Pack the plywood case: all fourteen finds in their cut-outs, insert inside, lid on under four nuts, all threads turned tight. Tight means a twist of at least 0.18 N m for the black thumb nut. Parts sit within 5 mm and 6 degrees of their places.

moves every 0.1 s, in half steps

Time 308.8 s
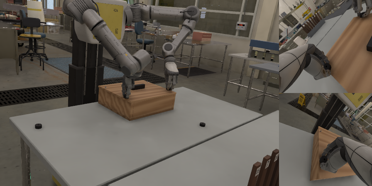C518 R495597563498600502482498598022t515530634i525569636m506569635r489545566e435499545 L555597617501600498482503598022t515470634i526433636m507430635r489455566e587492701

R494498500500614497500 L500498503499614501500
R494498500500614497500 L500498503500614503500
R494498500501614496500e400484486 L501498501500614503500e497522468
R496498502500616497500 L500498500501616501500
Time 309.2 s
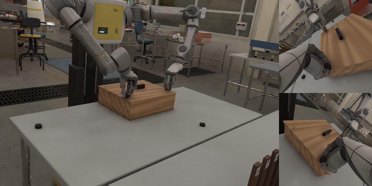C518 R495597562500600502560498580022t515530634i525569636m506569635r489545565e413496541 L555597617499600497561503579022t515469634i526432636m507430635r489455566e587492701

R495498503500616497500 L500498500501614501500
R496498504500616497500t500504499 L500498500501614501500
R498498506500614497500t500504499 L499498499501614501500
R499498504499614499500t500504499 L499498499503614500500
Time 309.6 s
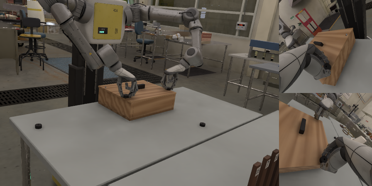C518 R495597563502600502600498509022t515530634i525569636m506569635r489545565e406490541 L555597617497600499600503508022t515469634i526432636m507430635r489455566e583496684

R499496504499614499500t500505499i500497499m500498500e527520500 L499498499503614500500
R496498504497614500500e530550497 L499498499501614499500
R495498506496614502500t500506499i500499500m500499500 L497498497501614499500
R498498506496616502500t500506499 L496498499501614499500
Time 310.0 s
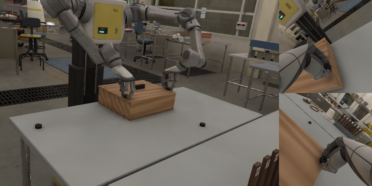C518 R495597562503600500580498440022t515530634i526568635m507569635r489545565e413497541 L555597617497600501580503440022t515469634i526432636m507430635r489455566e574497664

R499498507496614502500t500505499i499497499e599544515 L496498499501614499500t500495499m500501500r500500499e441480418
R499498507497606503500t500505499 L496498499501608499500t500495499
R499498504497594503500e581532521 L496498499501596499500t500495499
R499498504497570503500 L494498500500570497500t500495499
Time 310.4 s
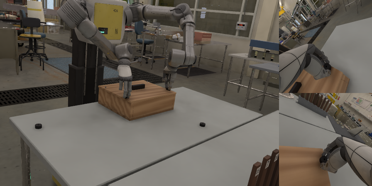C518 R495598563502600499505499400022t515530634i526568635m507569635r489545565e429505544 L555597617499600503505503400022t515470635i526433636m507430635r489455565e564492651

R499498504497536503500 L494498500499536499500t500495499
R499498504 Lt500495499
Lt500495499
Lt500495499
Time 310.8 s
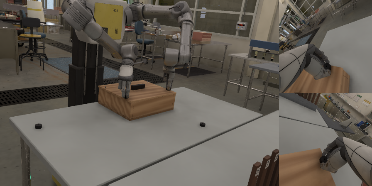C518 R495598563500600498489498401022t515530634i526569635m507569636r489545565e433507545 L555597617500600503489503401022t515469635i526432636m507430635r489455565e562490649

Rt500502500i500498500m500499500 Lt500497499i500502499m500501500
Rt500501500i500499500m500499500 Lt500499500i500501500m500501500
R497498503500498500500t500499500i500501500m500501500 L496498502500498500500t500501500i500499500m500499500
Lt500501500
Rt500498500i500501500m500501500 Lt500501500i500499500m500499500
R499498501i500501500m500501500 L499500501500498500500t500502500i500499500m500498500
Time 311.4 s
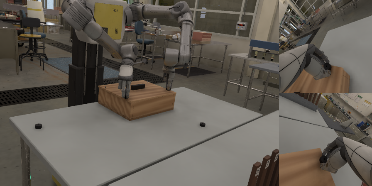C518 R494597563500600498490498401025t515529634i526570636m507571636r489545565e433507545 L555597617500600503489503401024t515470635i526431636m507429636r489455565e562490649

R499498501499484499500t499495500i500505500m500504500 L499500501500484500500t499505500i499495500m500495500
R499498501499454499500t499496500i499507500m500505500r500499503e475482492 L499498501500454500500t499505500i499490499m500494500r500501503
R499498501500426500500t500498500i500505500r500499504 L500498503499424499500t500503500i499492499m500497500r500501505
R499498501500402500500i500501500r500499505 L502500504499402499500i500497500r500501505
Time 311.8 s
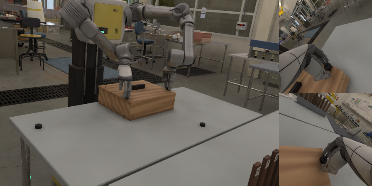C518 R494598563501600497512497401034t514525634i525576636m507575636r489544567e428504543 L555597617500600503511503401035t514475635i525424636m507424636r489456566e565493652

R497496500501390499500e410458481 L502498504499392501500i500501500e546528557
R496496502501386499500r500500502 L500498503499388501500r500500502
R497496500501386499500e414456491 L502498504499386501500
R497500500501386499500 L500500506499386501500i500501500
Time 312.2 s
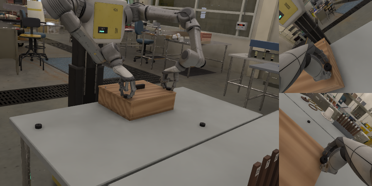C518 R494598563502600498584497446034t514525634i526576636m507576636r489544571e411495541 L555597617498600502584503446036t514475634i525423636m507424636r489457571e575497666

R499496499501384499500 L502498504499384501500e548500599
R499496499501384499500 L502498504499384501500
R499496499503386500500 L502498504497386500500
R499498499503386500500 L499500504497386500500
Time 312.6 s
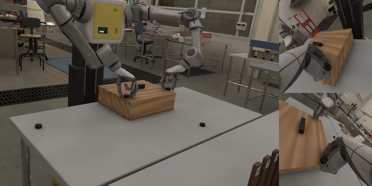C518 R494598563502600500597498526034t514525634i526576636m507576636r489544571e405491541 L555598617498600500597502525035t514475634i525424636m507424636r489456571e584496687

R500496497503386500500 L499498504497386500500
R500496497501386501500 L498498506497386500500
R501496499501386501500 L497496503497386500500
R503498500501386501500 L496496502497386500500
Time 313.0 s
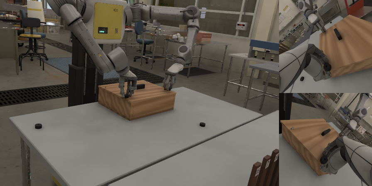C518 R494598563502600502546497589034t514525634i526576636m507576636r489544571e418493541 L555598617498600499547502588035t514475634i525424636m507424636r489456571e587492702

R503498500501386501500 L496498502497386500500
R503496500499386501500 L496498502499386499500
R501496501499386501500 L496498504500384497500e498540469
R500496503499386501500 L496498504500386497500
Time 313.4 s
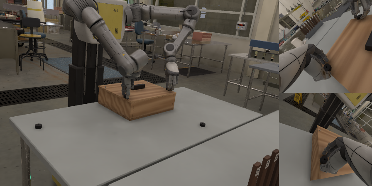C518 R494598562500600503467497594034t514525634i526576636m507576636r489544571e439496547 L555597617499600497467503594035t514475634i525424636m507424636r489456571e587493700

R502496504497384503500 L495500506501386499500e487550424
R503496503497386503500e582502543 L494498500503386497500e476542401
R501498501499392501500t501504500i500496500m500496500 L494498500503392497500t501496500i500504500m500504500
R499498501499406501500t501506500i500494500m500494500 L494498500501406496500t501494500i500506500m500506500e473538422
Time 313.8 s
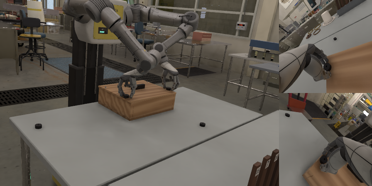C518 R495598563498600502409498541032t515526634i526575636m507575636r489544571e455495555 L555598617501600498409501541034t514475634i525425636m507425636r489456571e583503685

R500496503499428501500i500494500m500494500 L493496502501430496500t501494500i500506500m500506500
R499496504499464501500t501505500i500494500m500494500 L494496500503464497500t501495500i500506500m500506500
R500496503499488501500t500499500i500494500 Lt501495500i500506500m500506500
Rt500502499i500498499m500498498 Lt500498499i500502499m500502499
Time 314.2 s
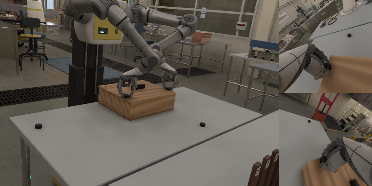C518 R495597563497600500400497509022t515530635i526569636m507570637r489544571e459492558 L555597617502600499400502509023t515470635i526431636m507431636r489456571e580506678

R499498501t500505499i499497499m500497498r500500498 Lt500495498i500502499m500502498r500500498
Rt501506499i499498499r500500497 Lr500500497
R499498501500510500500r500500497 L496498502500510500500r500500497
R499498501500532500500r500500497 L497496503499532499500m500503499r500500497
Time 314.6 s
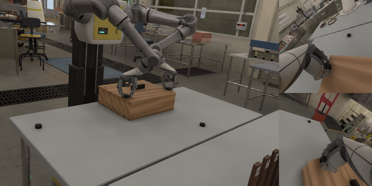C518 R495597563497600500401497511022t515531634i526569636m507570636r489544568e459493558 L555598617502600500401502512022t515469634i526430636m507430636r490456568e580506678

R499498501500550500500t500504499r500501497 L499496501499550499500i499503499r500499497e512482529
R497498500499556499500t500504499i499497499 L499496501500556500500
R497498500499546499500 L497496503500546500500
R499496501501526499500 L497498503500526500500
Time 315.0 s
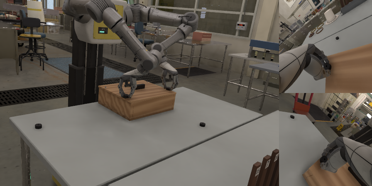C518 R495597563497600500411497545022t515531634i525569636m507570636r489545565e455496555 L555598617503600499411503546022t515469634i525430636m507430636r489455566e583503685

hold
R497498500
hold
R499498501500514500500 L497496500499514501500
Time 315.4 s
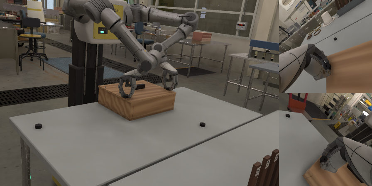C518 R495597562498600502413497549022t515531634i525569636m507570636r489545565e454497554 L555598617503600499413503549022t515469634i525430636m507430636r489455565e584502686

R499498501500544500500 L497496500500544500500e509480529
R497498500500574500500 L499498501500574500500
R496498502499596499500e436514467 L499496501499596501500e517462574
R496498502499610499500 L499496501499610501500
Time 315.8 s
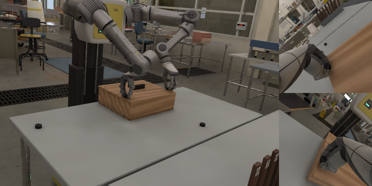C518 R495598563498600502445497584022t515531634i525569636m507570636r489545565e445499549 L555598617502600498445502584022t515469634i525431635m507431635r489455565e586497696

R496498502501614499500 L499496501499614501500e508466558
R496498499501614499500 L499496501499614501500
R496498499501614499500 L499496501499614501500
R494498500500614497500 L500498503500616503500
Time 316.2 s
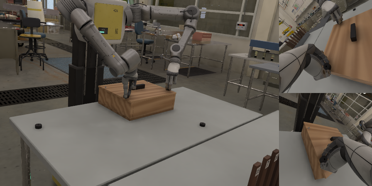C518 R495598562499600502514498599022t515531634i525569636m507569636r489545565e423498542 L555598617501600497515502599022t515470634i525431635m507431635r489455565e587491704

R496498502500614497500e404484487 L500498500500614503500
R496498502500614497500 L500496500500612503500
R495498503500614497500 L500496500501612501500
R496498504498612496500 L499498499501612501500
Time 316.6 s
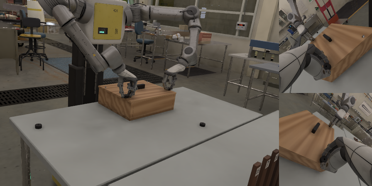C518 R495598563501600502588498547022t515531634i525569636m507569636r489545565e407493540 L555598617498600498588503547022t515469634i525431635m507430636r489455565e585493693

R497498503499612499500 L499498499503612500500
R499496504499614499500e518490500 L497498500501614499500
R499498504499614499500 L497498500501614499500
R496498504497612500500 L496498499503612500500
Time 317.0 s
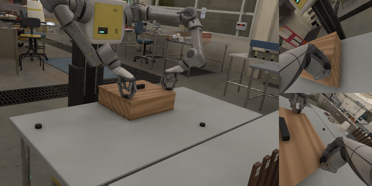C518 R495598563503600501594498467022t515530634i525568636m507569636r489545565e408491541 L555598617497600500594503467022t515469634i525431635m507431635r489455565e578496672

R496498504496614502500 L496498499503614500500
R498498506496614502500e591540509 L496498499501614499500e449502419
R498498506496612502500 L494498500500614497500
R499498504497606503500e596540521 L494498500500608497500
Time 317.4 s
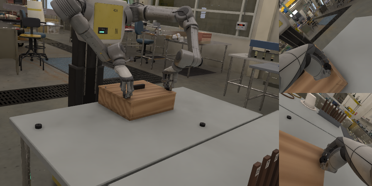C518 R495598563503600499539498408022t515530634i525569636m507569636r489545565e423499542 L555598617498600502539502408022t515470634i525431635m507431635r489455565e568495656

R499498504497594503500 L494498500503594497500
R499498504497568503500e559520518 L494498500501568499500
R499498504497534503500 L496498502501536499500
L496498502
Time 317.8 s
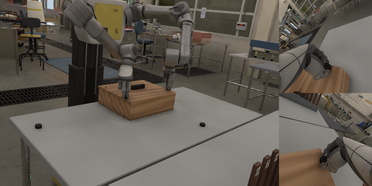C518 R495598563500600498490498401022t515530634i525569636m507569636r489545565e435504545 L555598617500600503489503401022t515470634i525431635m507431635r489455565e563490649

hold
Rt500505499
Rt500505499
Rt500504499i500498500m500499500 Lt500496500i500501500
Rt500502500i500499500 Lt500499500m500501500
R497496503t500499500i500500499m500500499 L497496500t500501500i500499500m500499500
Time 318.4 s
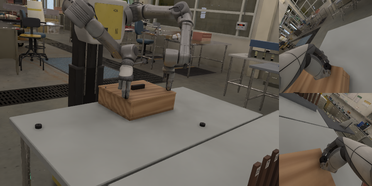C518 R495598563500600497490497401023t515530634i526569636m507570636r489545565e435504545 L555598617500600503489503401023t515470634i526431636m507430636r489455565e562490649

Ri500501500m500501500 L499496501500498500500
Rt500499500 Lt500501500i500499500m500499500
Rt500499500i499501500m500501500 Lt500501500i500499500m500499500
R499498501500494500500t500497500i499503500m500503500 L497498503499496499500t500503500i500497500m500497500
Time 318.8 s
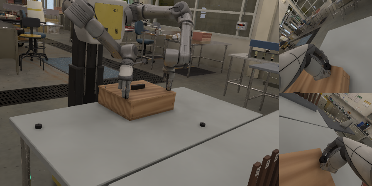C518 R494597563500600497491497400025t515529634i525571636m507571636r489545565e435504545 L555598617500600503490503401026t515471634i526429636m507429636r489455565e562490649

R499498501500470500500t499495500i499507500m500506500r500500502 L497498503499470499500t499504500i500496500m500496500
R499498501500440500500i500506500m500505500r500499504 L499498501500440500500t500503500i500495500m500496500r500501502
R499498501501412499500t500498500i501503500r500499504e437472481 L501498501499412501500r500501504
R499498501501396499500r500499503 L502500504499396501500r500501504
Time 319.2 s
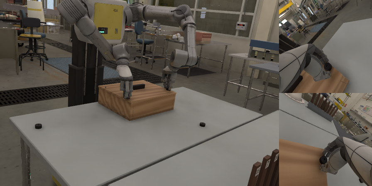C518 R494598563500600498528498404035t514525634i525577636m507576636r489544569e427500543 L555597617500600503528503404034t514474634i526424636m507424636r490456567e566494654

R497498503501388499500i500499500r500500502e408462483 L502500504499388501500r500500503
R497498503501386499500 L502500504499386501500r500500502
R496498502501386499500r500500501e420466493 L502498504499386501500
R497496500501386499500 L500498506499386501500
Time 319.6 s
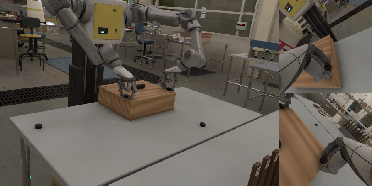C518 R495598563502600498589498454035t514525634i525576636m507576636r489544571e410493541 L555597617498600502589502455034t514475634i526424636m507424636r490457571e577498670

R497498500501384499500 L500498506499386501500
R497498500503386500500 L500498506499388501500
R497498497503386500500 L499498504497386500500
R499498499503386500500e530524500 L499500504497386500500e524484594
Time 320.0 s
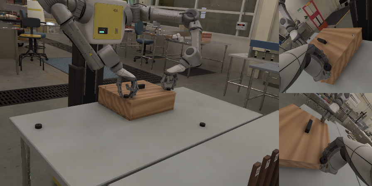C518 R494598563502600500590498544035t514525634i525576636m507576636r489543571e406491541 L555598617498600500590502544034t514475634i526424636m507424636r490457571e585497691

R499498499503386500500 L499498504497386500500
R499498499501386501500 L497496503497386500500
R500498500501386501500 L496496504497386500500
R501498501501386501500 L495498503497388500500
